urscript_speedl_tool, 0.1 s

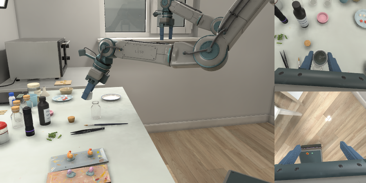R 184 83 1494, 0 100 0, 55 0 84, 110. L -201 270 876, -48 87 5, 11 0 99, 38. Camera 1108, 0 28 96, 100 0 0

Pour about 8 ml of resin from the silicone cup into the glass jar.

speedl(in_tool([0.000, 0.000, 0.000, 0.00, 0.00, 0.00]), a=5) # right
rq_move(0) # right
speedl(in_tool([0.000, 0.000, 0.000, 0.00, 0.00, 0.00]), a=5) # left
rq_move(167) # left
